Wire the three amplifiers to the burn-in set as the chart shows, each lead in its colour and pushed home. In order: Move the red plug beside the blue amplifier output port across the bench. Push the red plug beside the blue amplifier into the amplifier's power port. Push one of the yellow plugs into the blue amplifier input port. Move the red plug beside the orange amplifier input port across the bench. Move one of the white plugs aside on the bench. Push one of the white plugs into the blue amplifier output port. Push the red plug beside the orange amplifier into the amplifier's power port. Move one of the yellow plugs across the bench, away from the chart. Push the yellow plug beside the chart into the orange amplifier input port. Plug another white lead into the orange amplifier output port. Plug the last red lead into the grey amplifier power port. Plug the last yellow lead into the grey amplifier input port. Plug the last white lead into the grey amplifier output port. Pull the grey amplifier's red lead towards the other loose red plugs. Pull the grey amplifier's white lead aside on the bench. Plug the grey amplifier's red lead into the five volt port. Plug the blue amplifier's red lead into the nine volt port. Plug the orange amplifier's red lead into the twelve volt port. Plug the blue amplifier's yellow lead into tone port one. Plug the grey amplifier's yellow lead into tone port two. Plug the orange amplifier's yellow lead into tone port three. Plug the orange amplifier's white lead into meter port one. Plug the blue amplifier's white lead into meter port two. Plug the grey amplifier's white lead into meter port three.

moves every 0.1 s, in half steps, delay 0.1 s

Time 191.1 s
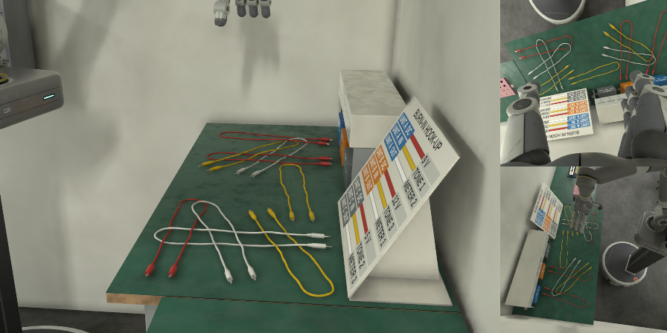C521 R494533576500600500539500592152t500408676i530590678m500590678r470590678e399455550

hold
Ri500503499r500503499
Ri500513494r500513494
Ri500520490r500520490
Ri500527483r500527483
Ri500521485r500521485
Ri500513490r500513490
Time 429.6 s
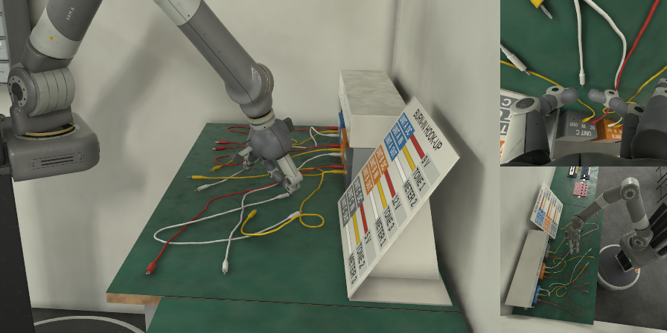C521 R520632570532592524452493588015t500480658i530625657m500518660r470625657e431498549

R486500492508500493500
R494500498
R498500499501500498500
hold
hold
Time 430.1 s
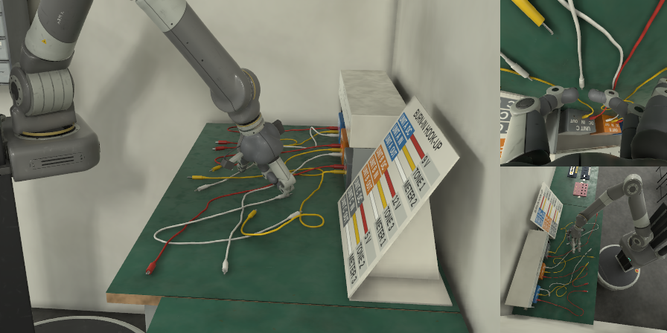C521 R518632569536589528452492587015t500480658i530625657m500518660r470625657e426499540

hold
R500508500500498500500
R501516498500494500500
R501522498500494500500
R501524498500494500500
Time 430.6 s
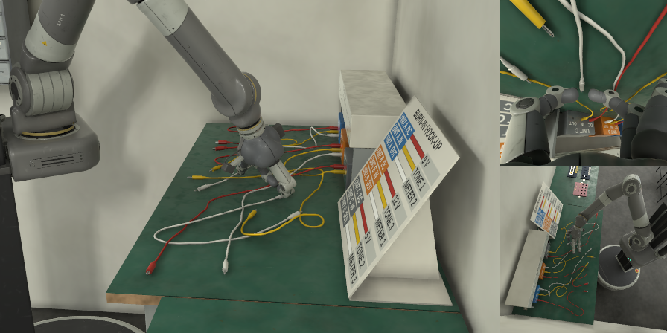C521 R518635569535589529450492586015t500480658i530625657m500518660r470625657e427500539

R500524500
R501520498
R498512499
R498506499
hold
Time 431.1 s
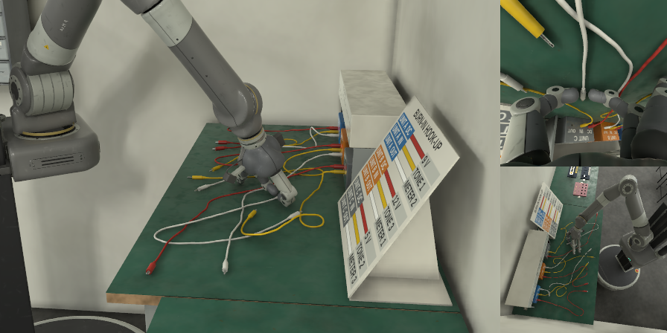C521 R518640568535589530448492585015t500480658i530625657m500518660r470625657e430504536

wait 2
Rt500504501m500495500
hold
Rm500495500
Rt500504500m500495500
R498504503t500504500m500495500
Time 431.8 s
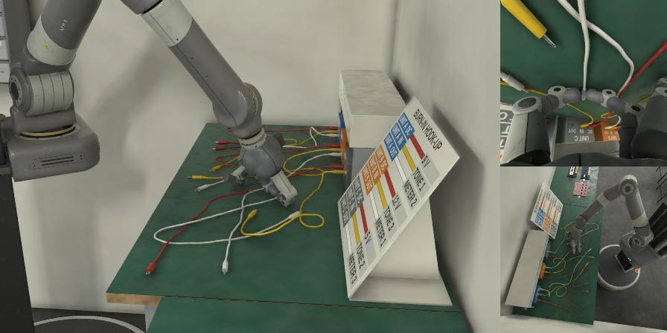C521 R518640568535589530448492585008t500483658i530625657m500514660r470625657e430504536

Rt500504500m500495500
Rt500504500m500496500
Rt500505497i500498502m500490494r500497503
Rt500511493i500495505m500481487r500493506
Rt500516489i500491508m500474480r500493506
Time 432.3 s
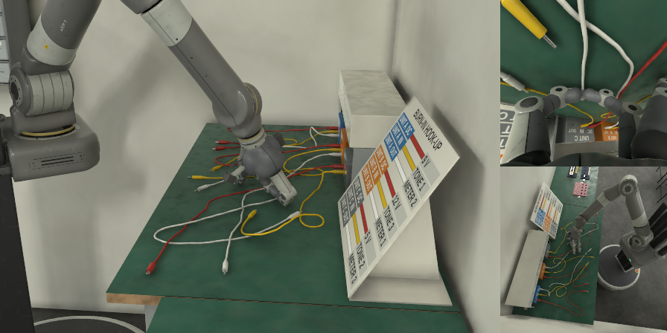C521 R518639568535589530448492585002t500485658i530625657m500510661r470624657e430504536

R498502503i500491507r500492506
R497498500t500517489m500472480r500492506
R497494498i500492506r500492506
R492488494i500492506r500492505
R488482493i500492506r500492505
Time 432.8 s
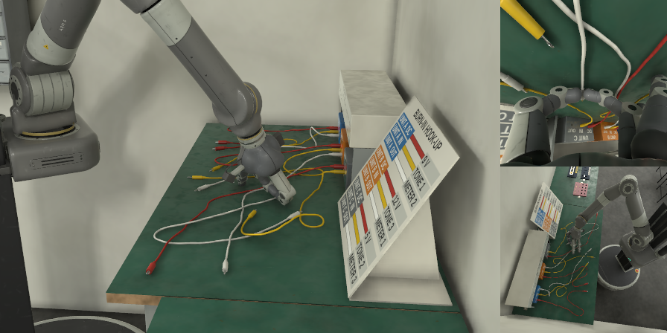C521 R517639568534589530448491585002t500485659i530617663m500510661r470612667e429503536

R489480494i500492505m500473479r500492505
R492482497t500515490i500492505m500477483r500492505
R495484496t500511493i500492505m500482487r500492504
R497490498t500509495i500492505m500486491r500495502
R500496500i500494503
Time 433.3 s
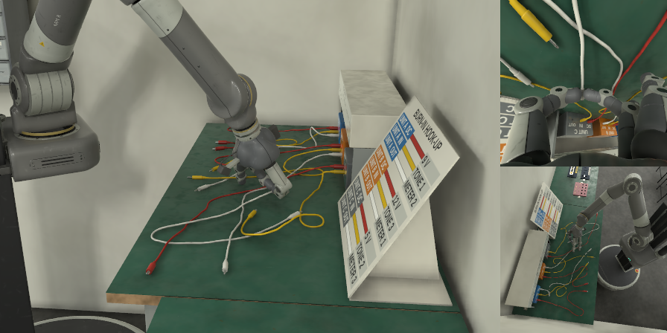C521 R515634567535589530448492585002t500485659i530604672m500510662r470600675e424500536

Ri500498501r500497501
hold
Ri500499500r500497501
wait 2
R504498508503506502500i500498501
R508494516506514505500
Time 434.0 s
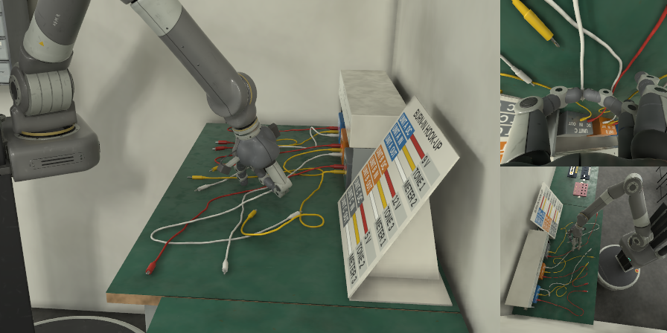C521 R515634567535589530448492585002t500485659i530598675m500510662r470594677e424500536

R515492524511522506500t500510494i500497501m500484490r500501500
R519490532514528508500t500511493m500482488
R524486541518536509500t500513491m500479485
R530484550521544508500t500514490m500477483
R533482555525550506500t500516489m500475481
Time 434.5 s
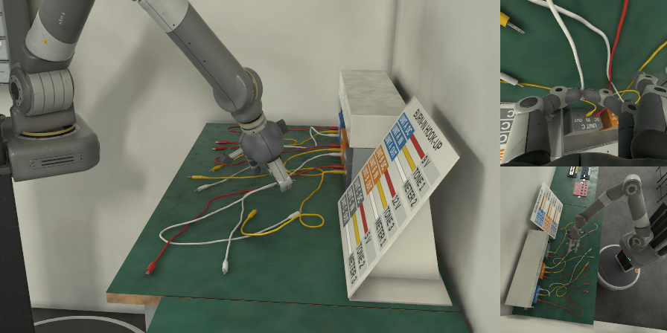C521 R520631574536587532471478593002t500485659i530594676m500510661r470595677e427499541

R538482556528550503500t500518488m500473479
R551488546522542501500
R564496531516532499500
R570508513510518500500
R565518497
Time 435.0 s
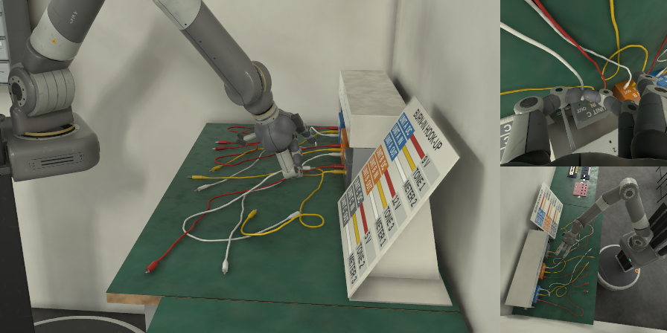C521 R533628587547582533511458590002t500485659i530594676m500510661r470595677e433500548

R550526493
R534526495
R520518497500500497500
R508510499t500516489i500499500m500474481r500499500
Rt500513491i500497501m500479485r500497501
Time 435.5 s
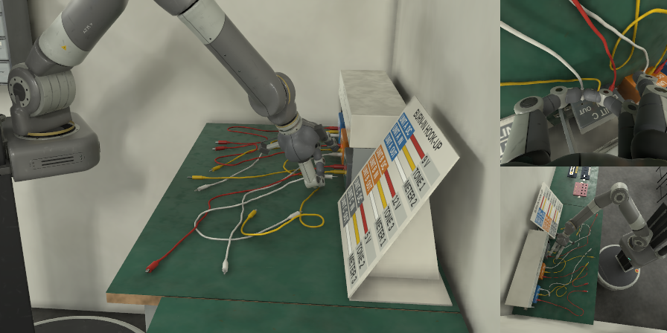C521 R545633587547582533513456589002t500485659i530594676m500510661r470595677e443508548

R500500500t500509494i500496502m500484490r500496501
Ri500498501m500486490r500498501
Ri500501500r500501500
Ri500502499r500502499
hold
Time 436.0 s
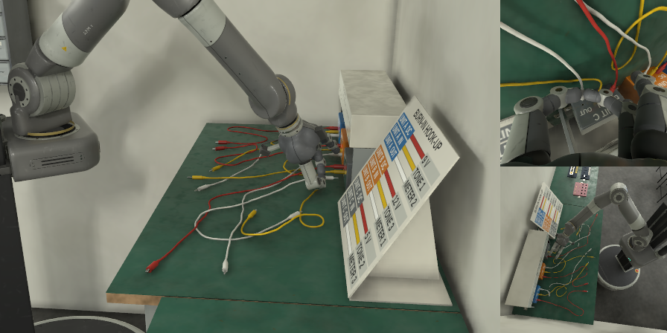C521 R546634587548581533513456589002t500485659i530592677m500510661r470593677e444509547

Ri500508496m500486491r500508496
Ri500516492r500516492
Ri500516491r500516491
Ri500515490r500515490
Ri500515490r500515490
Ri500512491r500512491
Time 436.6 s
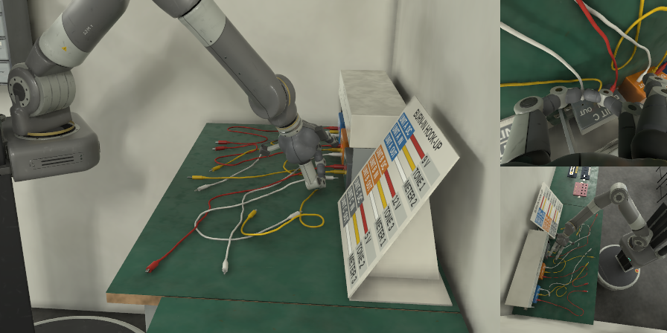C521 R546634587548581533513456589002t500485659i530610668m500510661r470610668e444509547

Ri500510492r500510492
Ri500505495r500505495
hold
hold
R504498498
R508496499
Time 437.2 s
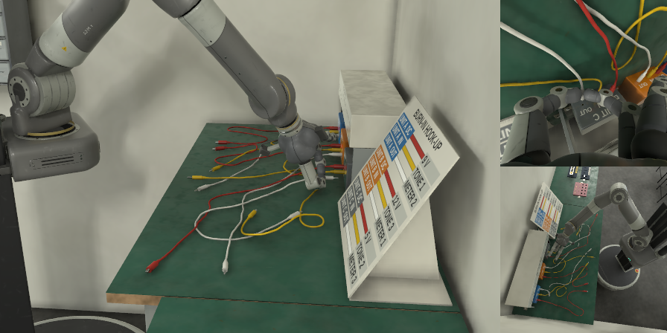C521 R546634587548581533513456589002t500485659i530622660m500510661r470622660e444509547

R510498500
R510498500
R510498497
R510498497
R508500499
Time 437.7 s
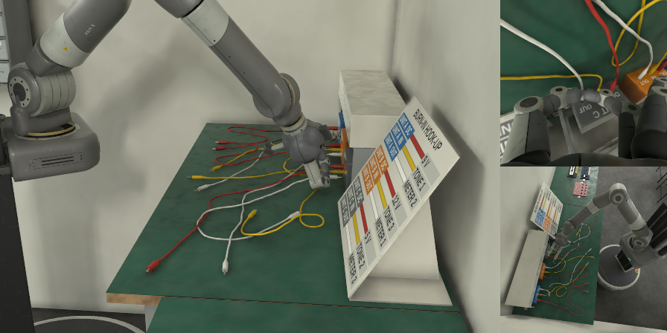C521 R548633586548581533513456589002t500485659i530622660m500510661r470622660e445509548

R507502500
R504502501
R504502501
R504502501
R504500501
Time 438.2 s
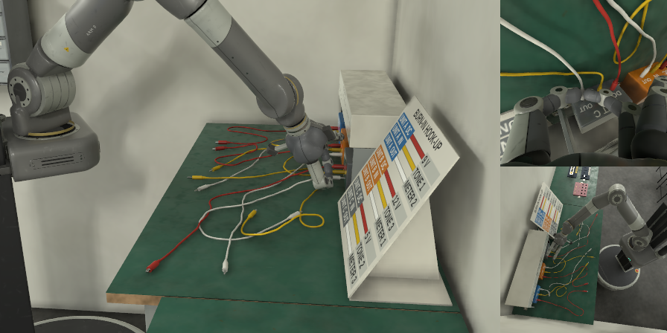C521 R550634586548581533513456589002t500485659i530622660m500510661r470622660e446510549

R507498498
R510498497
R511500498
R514500498
hold
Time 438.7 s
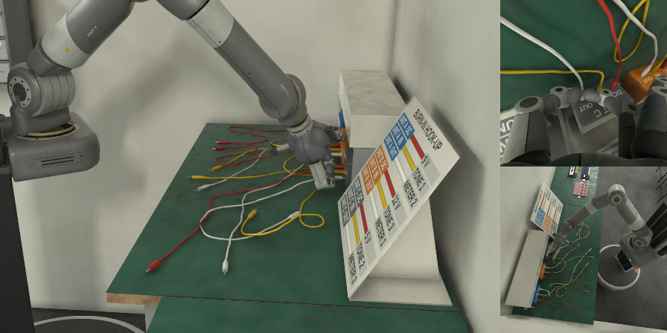C521 R552634586548581533513456589002t500485659i530622660m500510661r470622660e447511549

hold
hold
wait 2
R501498498t500505497i500503497m500493496r500503497
R498500499t500500501i500501500m500499500r500501500
R497502500t500498500m500501500
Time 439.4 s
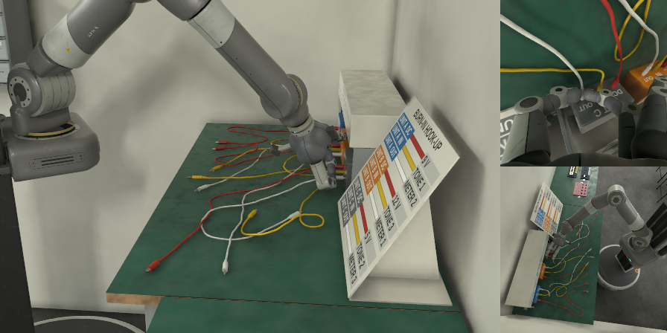C521 R552634586548581533513456589002t500485659i530621660m500510661r470622660e447511549

R497506500497498500500t500497500m500503500
R498508503497496500500t500495500i500501500m500505500r500501500
R499510504497496500500t500494499i500501499m500509499r500501499
R499510502497496500500t500497499i500501499m500507499r500501499
R499508502497498500500t500499499i500501499m500504499r500501499
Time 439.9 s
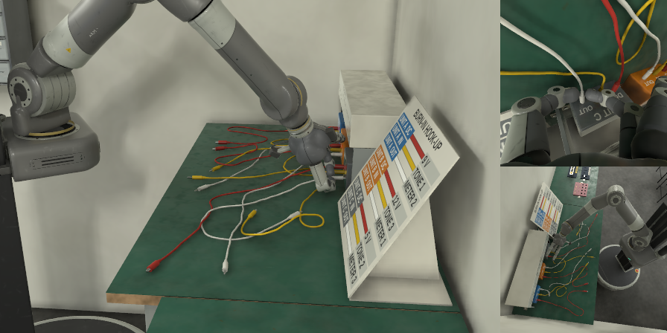C521 R552635586547582533511458590011t500480659i530623659m500515661r470623659e448512550

Ri500505496m500501500r500505496
R499500502t500501500
Rt500501500
hold
hold
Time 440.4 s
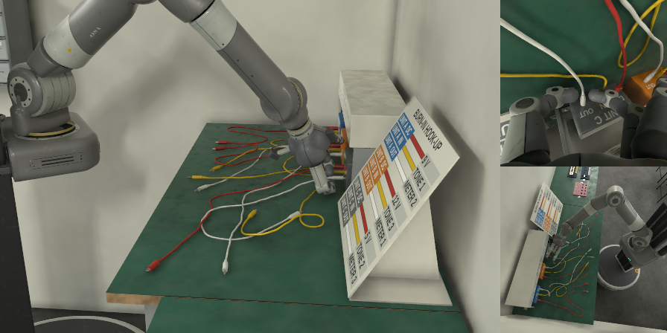C521 R551636587547583532510459591016t500480658i530624657m500518660r470625657e448512550

Rt500505500m500495500
hold
Rm500495500
Rt500504500m500495500
Rt500504500m500495500
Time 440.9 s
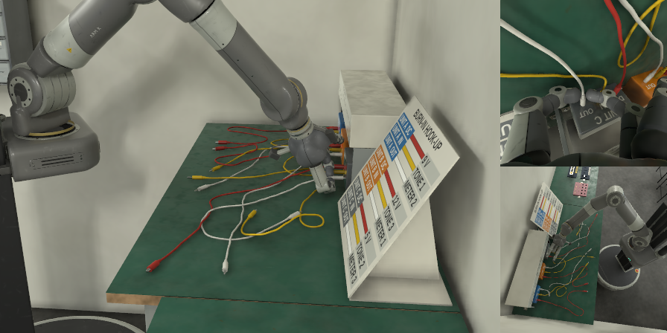C521 R551636587546583532510459591006t500484658i530625657m500513660r470625657e448512550

Rt500499500m500495500
Rt500505496i500498502m500490494r500498502
Rt500512492i500495504m500480487r500494505
Rt500518489i500492506m500474481r500493506
Ri500492506r500492506
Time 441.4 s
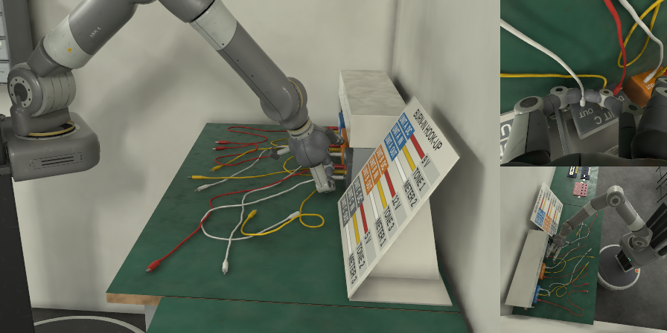C521 R551636587546583532510459591000t500486657i530621660m500509659r470621660e448512550

Ri500492506m500475483r500492506
Ri500492505r500492506
Ri500492505r500492505
Ri500492505r500492505
Ri500492505r500492505
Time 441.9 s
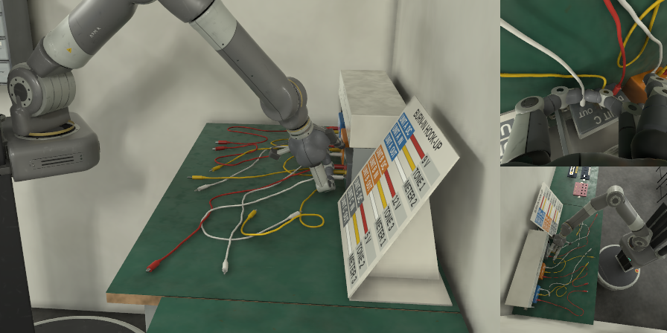C521 R551636587547582532510459591000t500487657i530608669m500510659r470612667e448512550

R501502498499500502500i500513491r500512491
Ri500515490r500514489
R500500500i500515489r500514488
Ri500511491r500508492
Rr500503497
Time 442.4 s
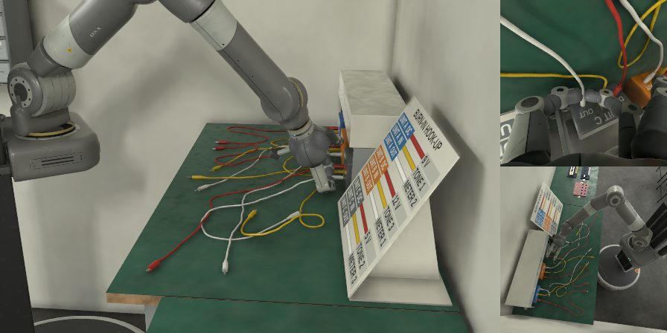C521 R551636587546583532510459591000t500487657i530620661m500510659r470623658e448512550

hold
hold
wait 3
R506498499
R511498498
R515496496
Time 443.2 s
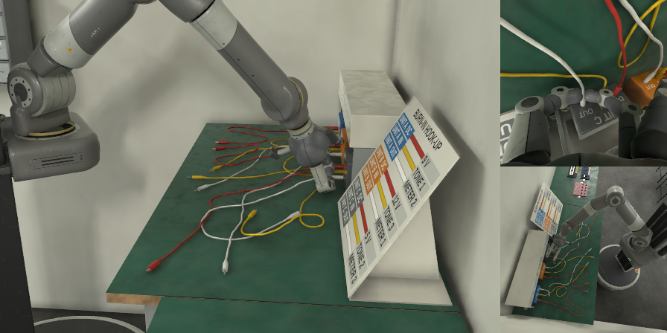C521 R551636587546583532510459591000t500487657i530626655m500510659r470623658e449512551

R519496494
R524496495
R526496495
R522498494
hold
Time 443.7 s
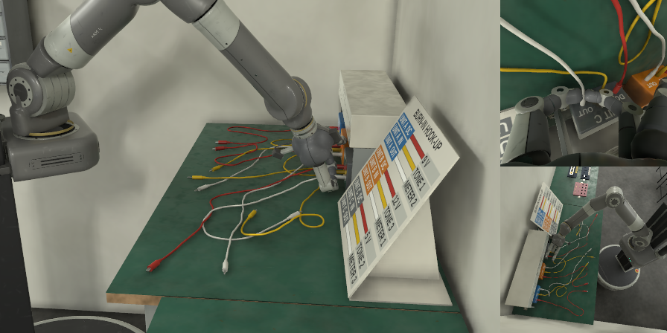C521 R553636587546583532510459591000t500487656i530626655m500510659r470623658e450513552

R511496496
R502496497
R502498497
R504498498
hold
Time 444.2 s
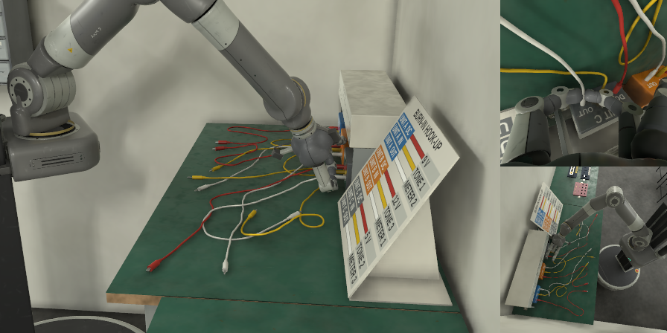C521 R553636587546583532510459591000t500487657i530626655m500510659r470623658e449512551

hold
R501498498t500492502i500498501m500510501
R498498499t500490502m500512501
Rt500490502m500513501
R498498499t500495501m500506501
R490494497t500499500m500499500
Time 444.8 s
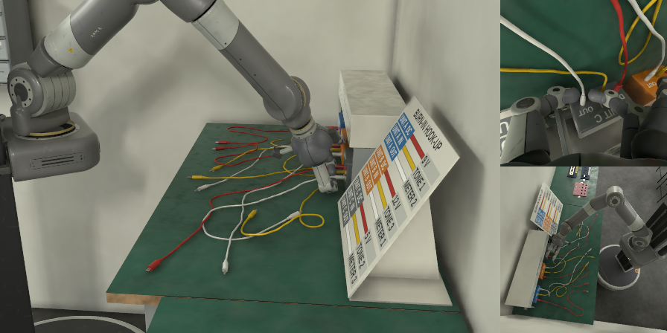C521 R553636586546583532510459591017t500480658i530624657m500520660r470623658e449512551

R475488496t500501500e483480502
R460484497500502500500t500502500m500497500
R448484496499506502500
R434486485494518508500
R421486475491530516500
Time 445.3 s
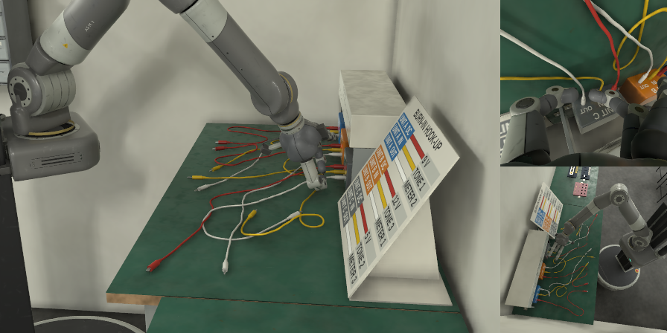C521 R544633585547583530512460591016t500479658i530624657m500518660r470623659e443506551

R413490472490540520500
R410496467490546523500e455452599
R408498463491546526500e457464583
R404500461494548528500e461472568
R404502461497550528500e468478556
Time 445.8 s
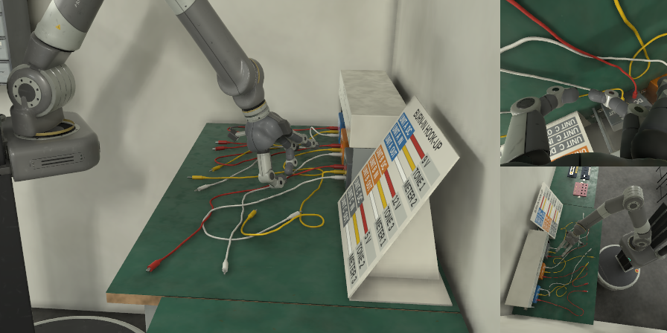C521 R520631576538592508551472581015t500480658i530624657m500518660r470623659e430492573

R406504459500552527500e474484545
R407506460502552527500e477488530
R409506461504548525500e482492514
R418504466505544524500
R432504471507538520500
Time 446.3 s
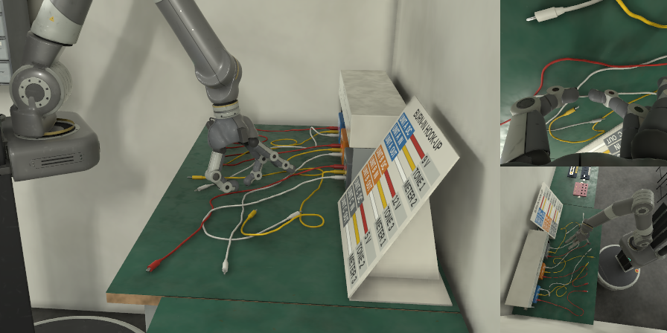C521 R493632565516599497587488547015t500480658i530624657m500518660r470623659e422487581

R447504478505530516500
R459502482506522512500
R474500488504514508500
R486500492502508504500
R494502498500504503500
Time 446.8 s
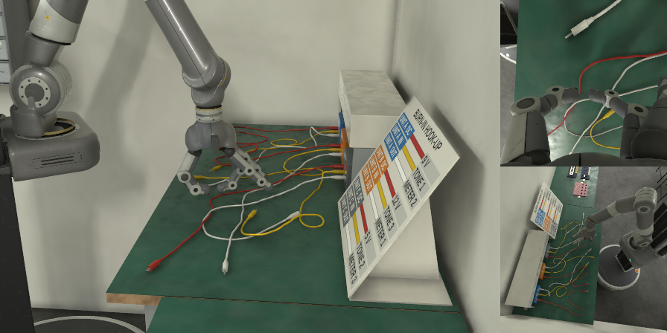C521 R479633559503600500598497522015t500480658i530624657m500518660r470623659e420486580

hold
hold
hold
hold
R500506500
R500514500
